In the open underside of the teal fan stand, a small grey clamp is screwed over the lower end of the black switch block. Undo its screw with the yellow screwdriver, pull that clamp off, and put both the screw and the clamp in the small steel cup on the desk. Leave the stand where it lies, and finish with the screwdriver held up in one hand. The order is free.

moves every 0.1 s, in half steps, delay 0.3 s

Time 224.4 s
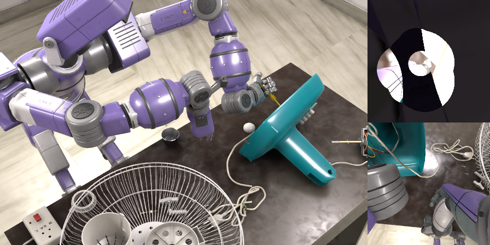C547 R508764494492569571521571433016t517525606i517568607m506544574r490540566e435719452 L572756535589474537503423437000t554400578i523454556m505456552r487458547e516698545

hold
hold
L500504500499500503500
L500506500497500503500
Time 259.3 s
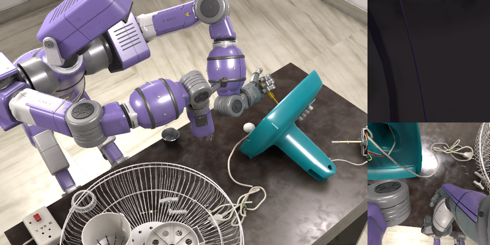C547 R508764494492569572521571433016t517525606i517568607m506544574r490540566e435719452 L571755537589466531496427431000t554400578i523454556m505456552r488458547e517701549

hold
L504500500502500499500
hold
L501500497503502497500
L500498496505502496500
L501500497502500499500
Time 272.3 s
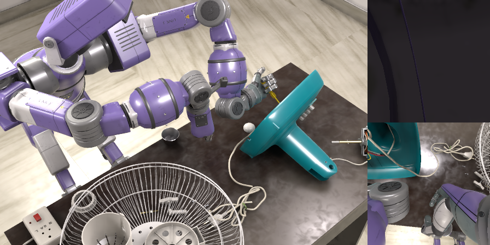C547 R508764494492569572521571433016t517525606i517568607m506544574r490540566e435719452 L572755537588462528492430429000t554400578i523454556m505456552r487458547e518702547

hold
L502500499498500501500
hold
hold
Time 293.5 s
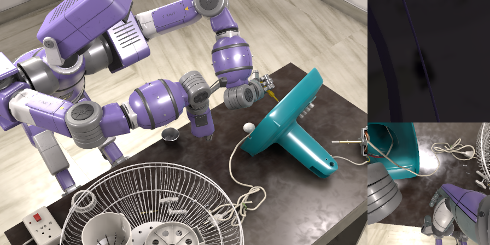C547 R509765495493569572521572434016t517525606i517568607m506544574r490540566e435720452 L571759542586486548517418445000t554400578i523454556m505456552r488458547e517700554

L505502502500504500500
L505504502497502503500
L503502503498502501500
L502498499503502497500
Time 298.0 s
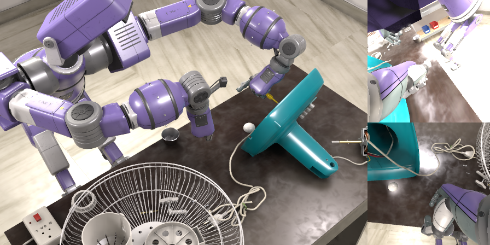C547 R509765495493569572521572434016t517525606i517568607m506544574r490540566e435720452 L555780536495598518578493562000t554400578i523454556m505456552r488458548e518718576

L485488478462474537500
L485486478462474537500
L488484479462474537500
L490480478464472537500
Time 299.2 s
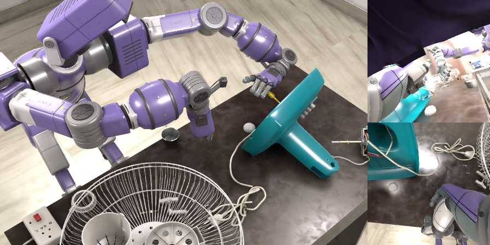C547 R509765495493569572521572434016t517525606i517568607m506544574r490540566e435720452 L546767519443544430500585553000t554400578i523454556m505456552r488458547e516733581

L500498500
hold
hold
hold
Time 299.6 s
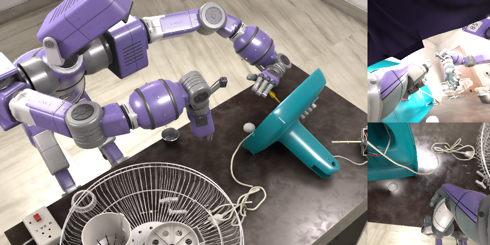C547 R509765495493569572521572434016t517525606i517568607m506544574r490540566e435720452 L546766518444537426493587549000t554400578i523454556m505456552r488458547e516733582

L498500501505504496500
L496500502511508490500
L495500503513508490500
L495500504509506491500
L495500504508506494500
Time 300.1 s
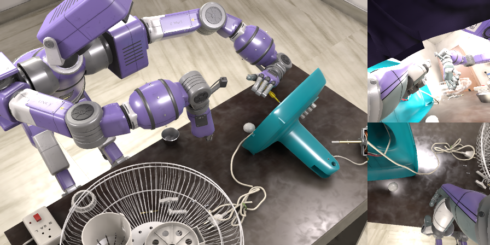C547 R509765495493569572521572434016t517525606i517568607m506544574r490540566e435720452 L546766518442543431498584554000t554400578i523454556m505456552r488458547e516732581

L495500504508506494500
L495498504507506492500
L494500505509508491500
L494508511516516482500e501498497
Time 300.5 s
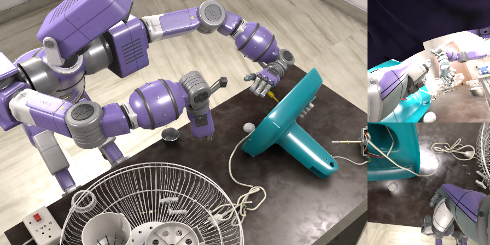C547 R509765495493569572521572434016t517525606i517568607m506544574r490540566e435720452 L545766519441549436503581558000t554400578i523454556m505456552r488458547e516731582

L498518521526526466500
L504532533543538445500
L509538544558550429500
L523536549565552421500
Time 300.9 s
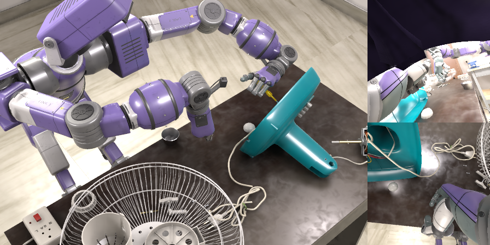C547 R509765495493569572521572434016t517525606i517568607m506544574r490540566e435720452 L544770524444569455528567568000t554400578i523454556m505456552r487458547e516730581

L533528548570554417500
L538512544573552420500
L540496539577548424500e497468497
L544482533580546425500
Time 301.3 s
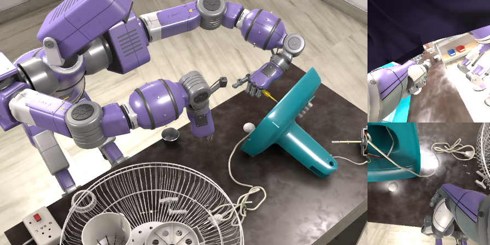C547 R509765495493569572521572434016t517525606i517568607m506544574r490540566e435720452 L549778534480598503572513568000t554400578i523454556m505456552r487458547e517722580

L542472525581546427500
L537462518581546427500
L534458511579546428500e504466465
L531458501578548426500
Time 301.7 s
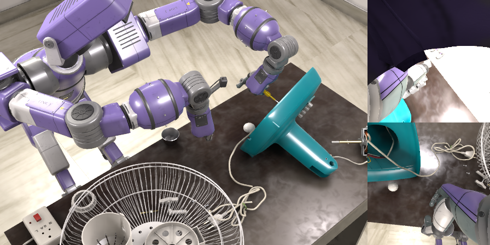C547 R509765495493569572521572434016t517525606i517568607m506544574r490540566e435720452 L562773544547568556573434518000t554400578i523454556m505456552r487458547e517715577

L524460491573548429500e504456437
L517464485565544435500e499444417
L510468484555538443500e495446403
L505478487541528459500e496470420
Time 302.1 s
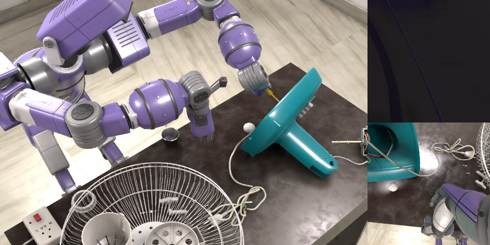C547 R509765495493569572521572434016t517525606i517568607m506544574r490540566e435720452 L570761544586499551525414456000t554400578i523454556m505456552r487458547e517707567

L502486490528518474500
L500494496515510489500
hold
hold
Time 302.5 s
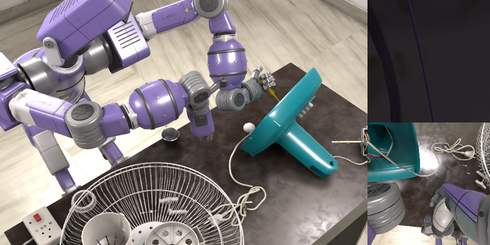C547 R509765495493569572521572434016t517525606i517568607m506544574r490540566e435720452 L572755541588464530493426433000t554400578i523454556m505456552r488458547e517700551

hold
hold
hold
L501500502
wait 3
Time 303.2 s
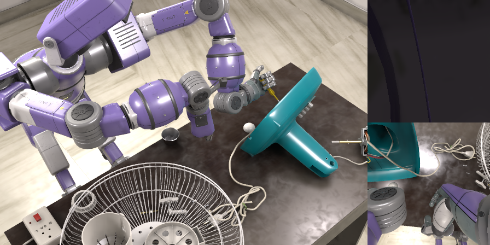C547 R509765495493569572521572434016t517525606i517568607m506544574r490540566e435720452 L572755540589464529492427432000t554400578i523454556m505456552r487458547e517700551

L499498498505502496500
L498498496507504492500
L497498495507504492500
L498498496506502495500
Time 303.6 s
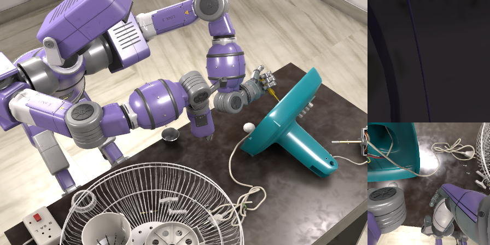C547 R509765495493569572521572434016t517525606i517568607m506544574r490540566e435720452 L572755540588461527490429431000t554400578i523454556m505456552r487458547e517700550

L499498498505502497500
hold
hold
hold
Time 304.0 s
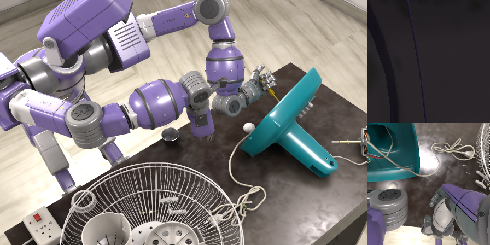C547 R509765495493569572521572434016t517525606i517568607m506544574r490540566e435720452 L571754540587457524486432428000t554400578i523454556m505456552r487458547e517701548

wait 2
L499500498
L501500497
L502502499498498501500
L501502502496498502500
L501502502496498502500
L500502500496498502500
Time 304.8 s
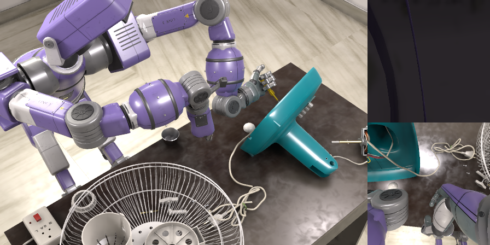C547 R509765495493569572521572434016t517525606i517568607m506544574r490540566e435720452 L571754539587457524487432428000t554400578i523454556m505456552r487458547e517701547

L500502500497498503500
L501502502497498503500
L501502502496498502500
L503502501
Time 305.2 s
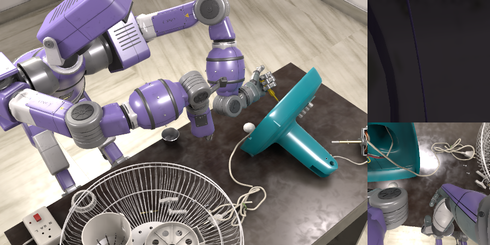C547 R509765495493569572521572434016t517525606i517568607m506544574r490540566e435720452 L571755539588460526489430430000t554400578i523454556m505456552r487458547e517701548

L502502499498500501500
hold
L500500500
hold
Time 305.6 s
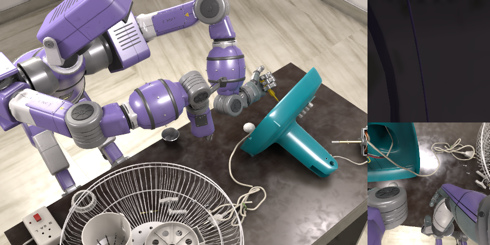C547 R509765495493569572521572434016t517525606i517568607m506544574r490540566e435720452 L572755540588461528490428431000t554400578i523454556m505456552r487458547e517701549

hold
hold
hold
L501500497
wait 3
L499504503493494508500
L498510505486486517500
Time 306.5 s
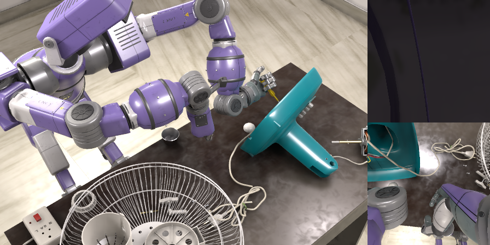C547 R509765495493569572521572434016t517525606i517568607m506544574r490540566e435720452 L572755540588461528490428431000t554400578i523454556m505456552r487458547e517701549

L497514508477478526500
L496520511469474532500
L493524510464472537500
L492524510464472537500
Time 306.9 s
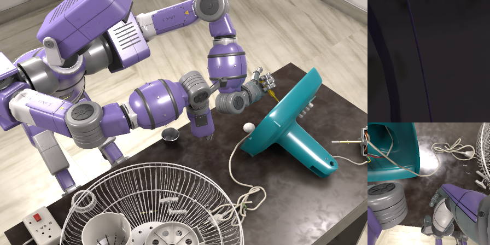C547 R509765495493569572521572434016t517525606i517568607m506544574r490540566e435720452 L571758541589474539504422438000t554400578i523454556m505456552r487458547e517700552

L491524509461472536500
L490524507461474536500
L488522503461476536500
L487524501460476536500
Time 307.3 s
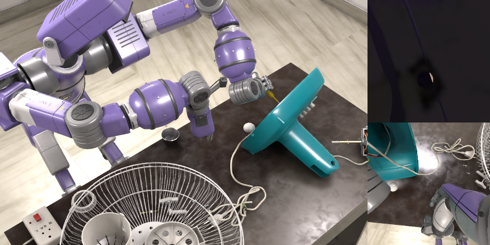C547 R509765495493569572521572434016t517525606i517568607m506544574r490540566e435720452 L569765544579514560540414469000t554400578i523454556m505456552r488458547e517702561

L487522500461478534500
L486522498459478535500
L484522494459478535500
L483520492459478535500
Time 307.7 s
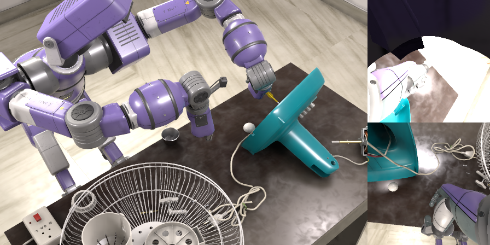C547 R509765495493569572521572434016t517525606i517568607m506544574r490540566e435720452 L565771544559551563564423502000t554400578i523454556m505456552r488458547e517706568

L482518491459478535500
L481516491459476535500
L482516489461476534500
L480512485459478535500
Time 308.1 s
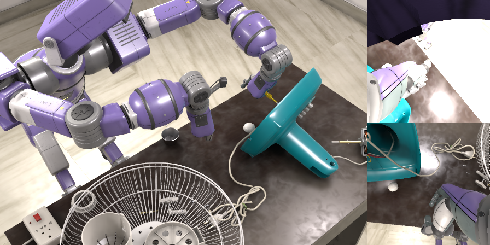C547 R509765495493569572521572434016t517525606i517568607m506544574r490540566e435720452 L560777542532580550578447534000t554400578i523454556m505456552r487458547e517711573

L481510482458478533500
L481508482459476535500
L480502481461476534500
L479498479460476536500
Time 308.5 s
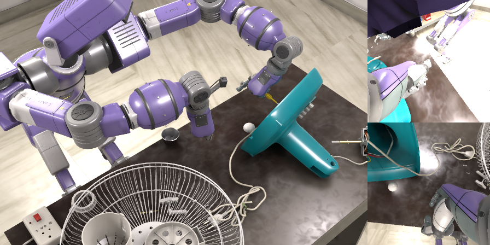C547 R509765495493569572521572434016t517525606i517568607m506544574r490540566e435720452 L556780538506595530580477556000t554400578i523454556m505456552r488458547e517716577

L482494480460476536500
L485492478460476538500
L485488476462474537500
L486486475462472537500
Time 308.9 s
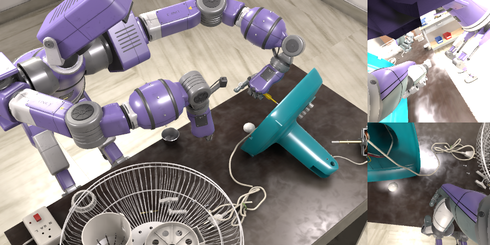C547 R509765495493569572521572434016t517525606i517568607m506544574r490540566e435720452 L550779532475597497567520571000t554400578i523454556m505456552r488458548e517721578

L487482477462472537500
L490482478462472537500
L493478479461472536500
L494476478461472536500
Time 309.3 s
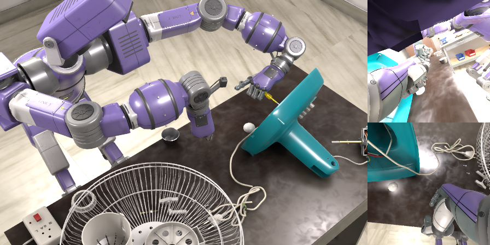C547 R509765495493569572521572434016t517525606i517568607m506544574r490540566e435720452 L546776527455584469546551572000t554400578i523454556m505456552r488458548e518726578

L499472478463470539500
L502472479467470537500
L502476486472476530500
L502482490481482522500
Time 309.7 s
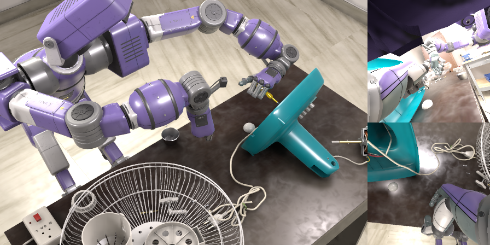C547 R509765495493569572521572434016t517525606i517568607m506544574r490540566e435720452 L545769520444553437510580559000t554400578i523454556m505456552r488458547e516731581

L502490495490490511500
hold
hold
L500500500500498500500
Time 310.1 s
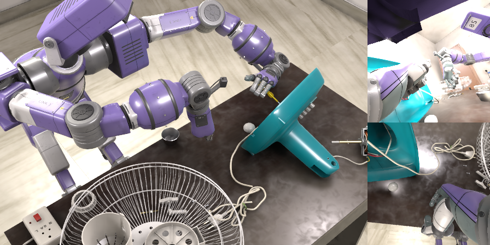C547 R509765495493569572521572434016t517525606i517568607m506544574r490540566e435720452 L545766518445538426492587550000t554400578i523454556m505456552r488458547e515732584

L500500500504502498500
L497502503512508492500
L496502506515512489500
L496502506513510490500
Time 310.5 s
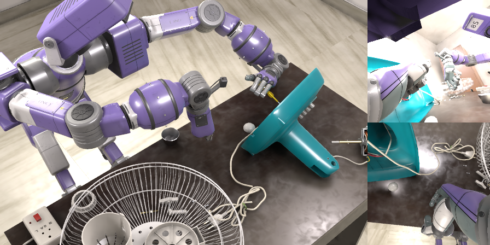C547 R509765495493569572521572434016t517525606i517568607m506544574r490540566e435720452 L545766518444540427494585552000t554400578i523454556m505456552r488458547e515732584

L497502503512508492500
L497500503508506494500
L495498504508506494500
L494498505508506494500
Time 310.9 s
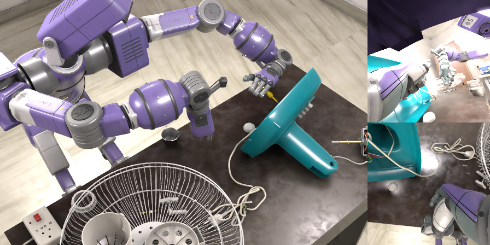C547 R509765495493569572521572434016t517525606i517568607m506544574r490540566e435720452 L544767519442550436503580560000t554400578i523454556m505456552r488458547e515731583

L494504507512510488500
L496512515519518478500
L498524525532530461500e504490489
L504534538547544441500
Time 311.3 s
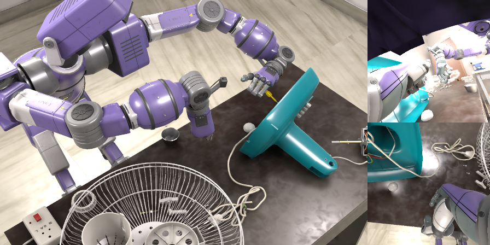C547 R509765495493569572521572434016t517525606i517568607m506544574r490540566e435720452 L543767520441557442511576564000t554400578i523454556m505456552r488458547e515730584

L514536544560552426500
L525532546567552421500
L531522543570550423500
L536506540574548426500
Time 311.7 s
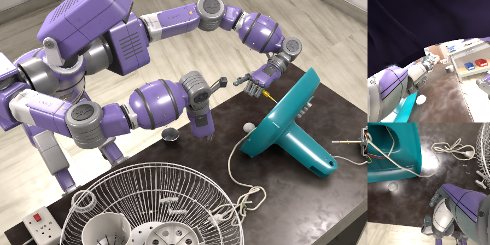C547 R509765495493569572521572434016t517525606i517568607m506544574r490540566e435720452 L546776531466593488561531573000t554400578i523454556m505456552r487458547e516726582

L540490534579546428500e503468483
L540476530580546430500e505464473
L539468522581546432500e506458464
L535462514579546433500e506460460
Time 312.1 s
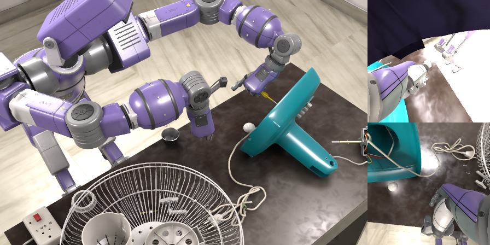C547 R509765495493569572521572434016t517525606i517568607m506544574r490540566e435720452 L556777541523587543580458543000t554400578i523454556m505456552r487458547e516718580

L531460505578546431500e507466453
L527458496575548430500e503448435
L522460490569546435500e499438417
L516464486562542443500e495440403
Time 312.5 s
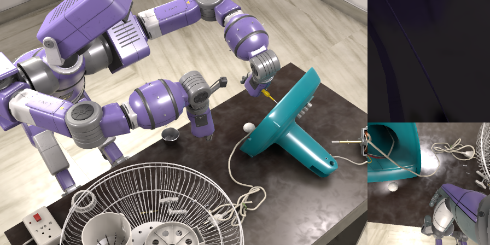C547 R509765495493569572521572434016t517525606i517568607m506544574r490540566e435720452 L566766545573529562550415481000t554400578i523454556m505456552r487458547e517710572

L509474487550534455500e495462412
L506480489537524465500
L503490492521514479500
L500496496
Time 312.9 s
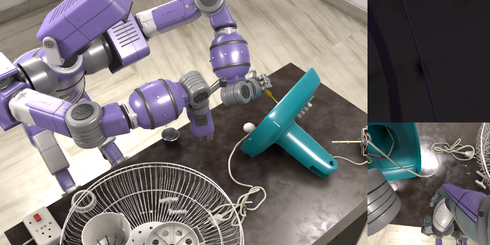C547 R509765495493569572521572434016t517525606i517568607m506544574r490540566e435720452 L569757541589478541508420441000t554400578i523454556m505456552r487458547e516699554

hold
hold
hold
hold
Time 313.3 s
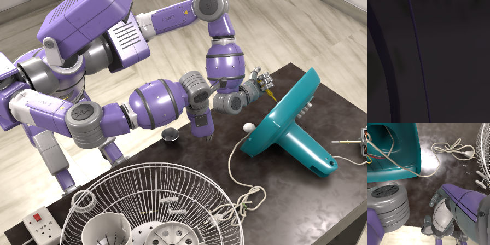C547 R509765495493569572521572434016t517525606i517568607m506544574r490540566e435720452 L570755540588467533496425434000t554400578i523454556m505456552r487458547e517699549

hold
L501500502
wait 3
L499502503
hold
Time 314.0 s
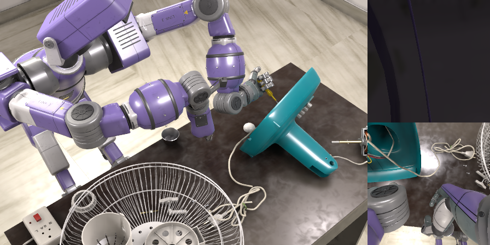C547 R509765495493569572521572434016t517525606i517568607m506544574r490540566e435720452 L570756540588467533497425434000t554400578i523454556m505456552r487458547e517699549

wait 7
L502500499
hold
L501500497502500499500
L501498497504502498500
L501498497505502497500
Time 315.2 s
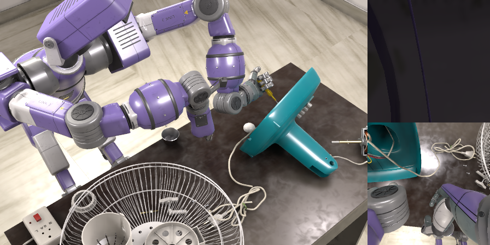C547 R509765495493569572521572434016t517525606i517568607m506544574r490540566e435720452 L570756540588467533497425434000t554400578i523454556m505456552r487458547e517699550

L499498498505502496500
L500502500500500500500
L501504502494498505500
L502504504492496506500
